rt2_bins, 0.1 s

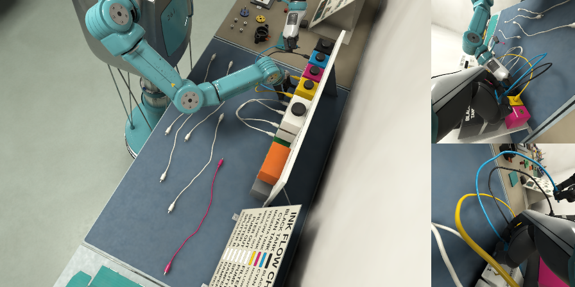R 565 1 53, 50 -16 -85, 10 99 -13, 8, tips 19 30 106, 18 60 108, 6 46 62. L 536 135 157, 42 -5 -90, 10 100 -1, 2, tips 19 -34 106, 19 -57 107, 7 -45 63. Base. Camera 494 -782 1088, -10 42 -90, 94 34 6

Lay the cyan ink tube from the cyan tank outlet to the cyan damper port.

0 128 128 128 128 128 128 233 128 128 128 128 129 128 128 128 128 128 128 128 128 128 128 255 128 128 128 128 128 128 128 128 128 128 128 128
